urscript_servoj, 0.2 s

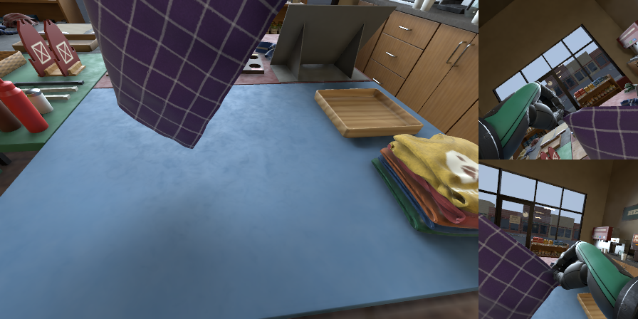R joints 109 51 -58 131 33 -87 95, 549 -101 373, 73 32 -60, 68 -36 63, 0, tips 14 43 123, 21 53 125, 4 52 125, -13 47 122, -28 49 110. L joints 108 38 -31 104 42 -82 33, 586 173 525, 77 -13 -62, -61 9 -79, 0, tips 16 -45 122, 21 -56 125, 4 -55 124, -12 -52 122, -28 -53 109. Torso joints 141. Base. Head -6 30. Camera 205 -10 379, 70 -9 -71, -10 -99 3
servoj([1.8956, 0.8883, -1.0178, 2.2844, 0.5804, -1.5105, 1.6582]) # right
rq_move(255) # right
set_thumb([0.014, 0.043, 0.123]) # right
set_index([0.021, 0.053, 0.125]) # right
set_middle([0.004, 0.052, 0.125]) # right
set_ring([-0.013, 0.047, 0.122]) # right
set_little([-0.028, 0.049, 0.110]) # right
servoj([1.8814, 0.6571, -0.5405, 1.8193, 0.7260, -1.4281, 0.5712]) # left
rq_move(255) # left
set_thumb([0.016, -0.045, 0.122]) # left
set_index([0.021, -0.056, 0.125]) # left
set_middle([0.004, -0.055, 0.124]) # left
set_ring([-0.012, -0.052, 0.122]) # left
set_little([-0.028, -0.053, 0.109]) # left
set_torso([0.141])
set_base([0.000, 0.000, 0.0000])
set_head([-0.1052, 0.5215])

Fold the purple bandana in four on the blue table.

servoj([1.9428, 0.9153, -0.9994, 2.2495, 0.6371, -1.4868, 1.5094]) # right
set_thumb([0.016, 0.054, 0.118]) # right
set_index([0.020, 0.043, 0.121]) # right
set_middle([0.004, 0.049, 0.123]) # right
servoj([1.8467, 0.6763, -0.5370, 1.8658, 0.7177, -1.4399, 0.5943]) # left
rq_move(254) # left
set_thumb([0.017, -0.055, 0.118]) # left
set_index([0.020, -0.048, 0.122]) # left
set_middle([0.004, -0.054, 0.123]) # left
set_base([0.000, 0.000, -0.0001])
